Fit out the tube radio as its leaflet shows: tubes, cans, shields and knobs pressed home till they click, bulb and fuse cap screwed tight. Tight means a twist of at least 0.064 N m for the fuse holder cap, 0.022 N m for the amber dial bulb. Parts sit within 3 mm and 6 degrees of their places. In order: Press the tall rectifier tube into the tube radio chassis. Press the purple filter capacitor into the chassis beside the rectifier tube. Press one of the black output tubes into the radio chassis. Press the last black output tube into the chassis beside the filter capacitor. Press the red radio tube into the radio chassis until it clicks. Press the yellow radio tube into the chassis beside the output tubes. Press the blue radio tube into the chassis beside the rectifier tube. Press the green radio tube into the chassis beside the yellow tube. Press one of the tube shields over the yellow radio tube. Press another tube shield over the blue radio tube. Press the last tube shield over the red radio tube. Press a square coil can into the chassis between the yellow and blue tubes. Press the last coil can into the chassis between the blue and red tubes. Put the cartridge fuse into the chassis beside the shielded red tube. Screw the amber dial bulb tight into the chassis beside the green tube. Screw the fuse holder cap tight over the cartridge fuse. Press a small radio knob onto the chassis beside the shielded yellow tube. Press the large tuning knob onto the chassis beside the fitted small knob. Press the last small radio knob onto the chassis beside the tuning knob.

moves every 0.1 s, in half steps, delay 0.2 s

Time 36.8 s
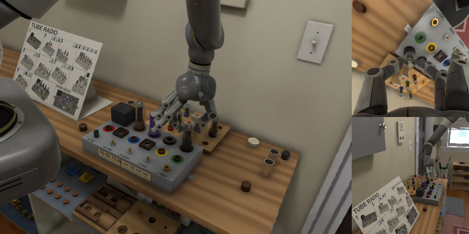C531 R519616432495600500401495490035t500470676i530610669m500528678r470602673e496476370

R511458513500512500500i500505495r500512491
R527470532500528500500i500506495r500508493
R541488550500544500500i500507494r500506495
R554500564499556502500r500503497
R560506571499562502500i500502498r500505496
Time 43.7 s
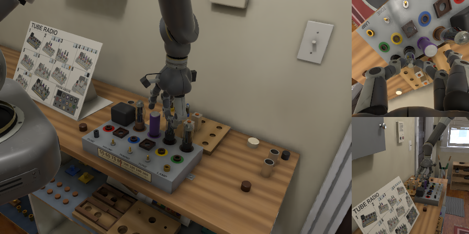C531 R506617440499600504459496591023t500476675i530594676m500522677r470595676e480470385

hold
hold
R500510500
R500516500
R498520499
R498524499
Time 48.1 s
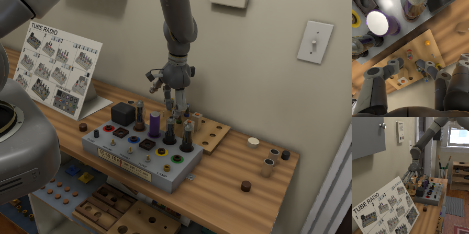C531 R506626468498600505459494591030t500472675i530622659m500525678r470624657e483487401

R501536498t500498501i500505496m500503502r500502498
R502530501i500505496m500503501
R500516500r500505496
Ri500503497r500505496
hold
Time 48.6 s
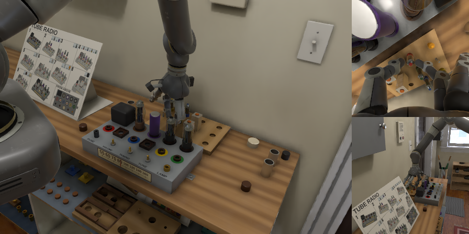C531 R506635468497600505459494591028t500473676i530622659m500524678r470621660e485492404

Ri500501499r500501499
Rt500505500m500496500r500501499
Rm500495500
Rt500505500m500495500
Rt500505500m500495500
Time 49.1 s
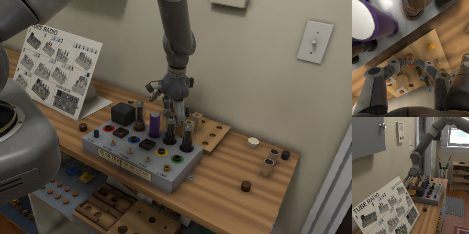C531 R506634468498600505459494591024t500475676i530625657m500523678r470623659e485492404

Rt500505500m500495500
Rt500505500m500495500
Rt500503499i500499501m500494498r500501499
R500504500t500509496i500495505m500485493r500498502
Rt500515493i500493506m500475488r500494505
Rt500517492i500493506m500475488r500491507
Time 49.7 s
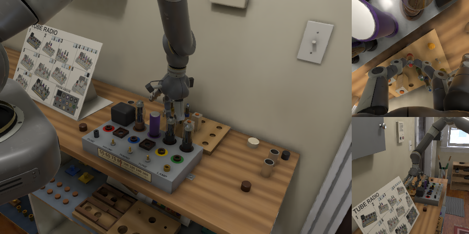C531 R506634468498600505459494591016t500479676i530624658m500518678r470622659e485492404

R500498500t500517493i500490508m500475489r500491507
R500484500i500493505r500493505
R496466501i500494504m500474489r500497502
R479446503500498500500
R460432504500496500500i500496502r500501499
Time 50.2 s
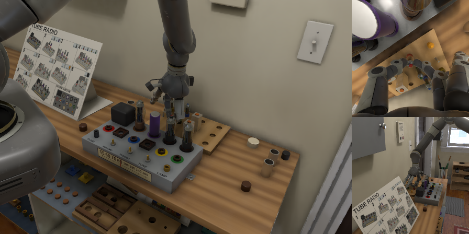C531 R506629468498600505459494591014t500481675i530609669m500518678r470607671e484490402

R440424507500496500500i500495503
R428424506498494501500i500494503
R422430505498494501500i500494503
R418436499498494501500
R410448487498494501500i500495502
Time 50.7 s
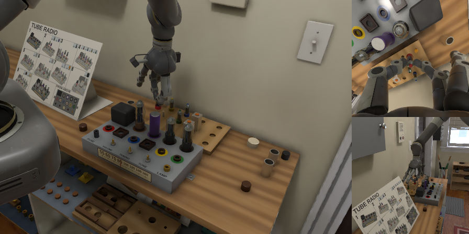C531 R490610469498600505455494589014t500481675i530602673m500518678r470603673e472474397

R406462471498496501500i500495502
R408484455499496502500
R414504442499496502500i500496502
R425528439
R437548448
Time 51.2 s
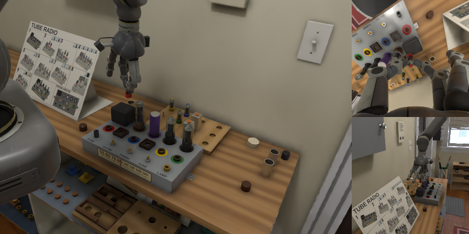C531 R465602460497600505451494587014t500481675i530596675m500518678r470603673e460462390

R455566466500498500500
R473574485
R487564495
R498546499
R500524500
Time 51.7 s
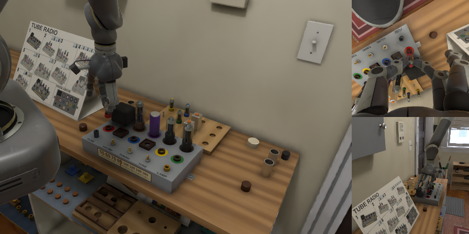C531 R454619452497600505450494587014t500481675i530594677m500518678r470603673e457466397

R500510500
hold
hold
hold
R501508498502500499500
R501514498503500497500
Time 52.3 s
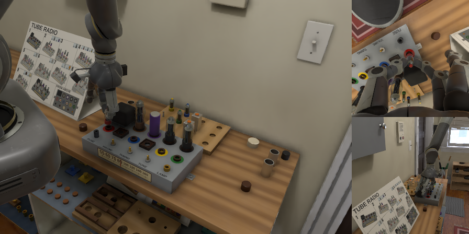C531 R454621452497600505450494587014t500481675i530594677m500518678r470603673e457468399

R500512500
R500508500
R502508501
R500510500
R500510500
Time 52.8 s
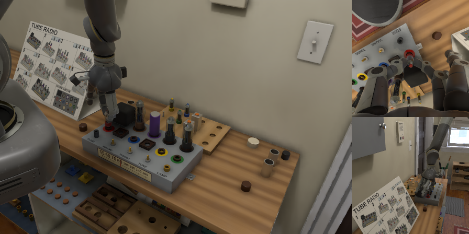C531 R454623452498600506450494587014t500481675i530594677m500518678r470603673e456469401

R500510500
hold
hold
hold
hold
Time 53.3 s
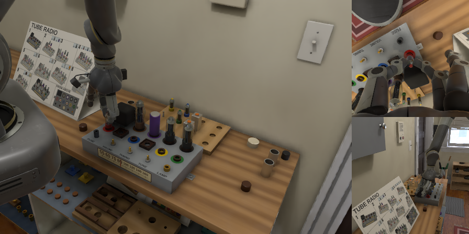C531 R454625452498600506450494586014t500481675i530594677m500518678r470603673e456470402

R499510498
R498516499
R498520499
R500524500
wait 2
R500514500
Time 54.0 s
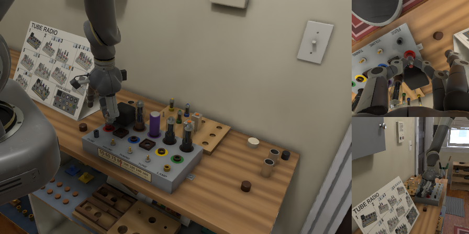C531 R454625452498600507450494586014t500481675i530594677m500518677r470603673e456470403

R500506500
R498500499
R499496498
R499496498
hold
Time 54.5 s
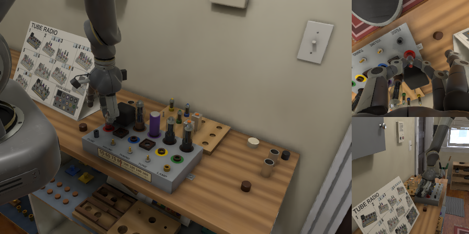C531 R454625452498600506450494586014t500480675i530594677m500518678r470603673e456470402

hold
R500500500t500509497m500487495r500502499
R500502500t500500499m500499500r500501500
Rt500498500m500501500
Rt500497500m500503500
Rt500497500m500503500r500499501
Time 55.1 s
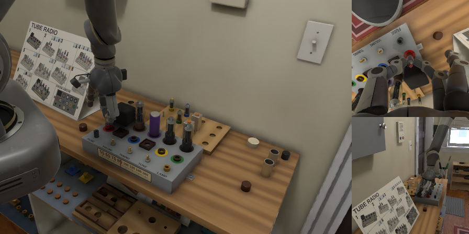C531 R454625452498600506450494586017t500479676i530594677m500519678r470603673e456470402

R501500498t500494500i500509496m500506500r500506496
R500486500t500495500i500517491r500513491
R500470500i500517491r500511492
R503458505500498500500i500516489r500511492
R511452515500496500500i500513490r500510492
R523456539501492498500i500510492r500509492
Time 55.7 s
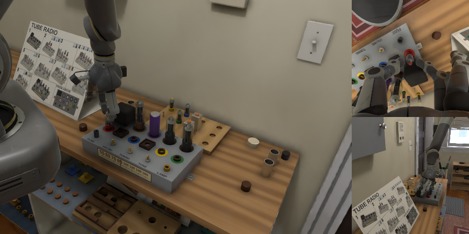C531 R454620452498600506450494586029t500473676i530611668m500525678r470614666e456466398

R538464560501488498500i500509493r500506495
R549476575503484497500r500504497
R560486580503484497500r500505496
R565496575503482497500r500503497
R573504571503480497500r500501499
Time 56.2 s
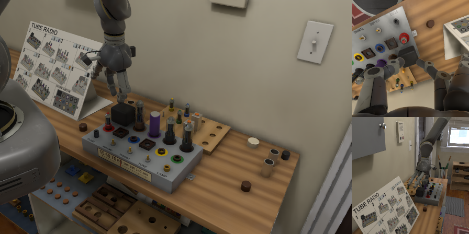C531 R464609466500600508441494580030t500472676i530624657m500526678r470623659e461468397

R576510567503480497500
R578514564503480497500r500502498
R579518562505480495500
R579520560505480495500r500503497
R580524558505480497500
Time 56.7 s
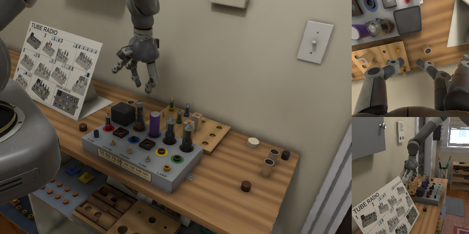C531 R484611486501600509426494567030t500472676i530625657m500526678r470623659e473482405

R579530556505480497500
R565536546505482497500
R549540535505486497500
R528540520505490497500
R511536507
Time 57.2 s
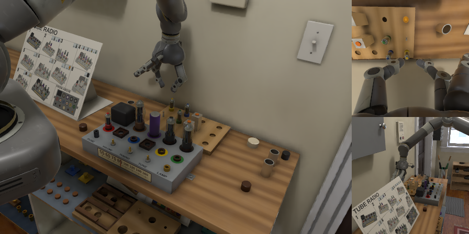C531 R504618500501599512415494552030t500472676i530625657m500526678r470622659e482501411

R499522502
hold
R498504499
hold
hold
